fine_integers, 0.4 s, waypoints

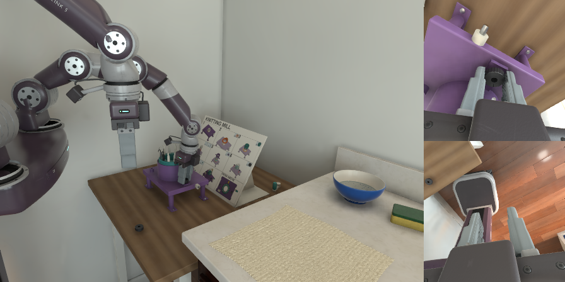R 330 -234 377, 0 0 -100, 1 -100 0, 36. L 517 185 108, -12 13 -98, -75 -66 0, 27. Base. Camera 345 -807 599, 26 91 -32, 96 -27 1
32980,-23387,37686,-31368,-90,69,3638,51719,18476,10768,-27879,12660,2507,2705,0,0,0

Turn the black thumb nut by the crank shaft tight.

33045,-23412,37661,-31372,-124,71,3638,51912,18423,10768,-24084,18340,2130,0,13,46,9
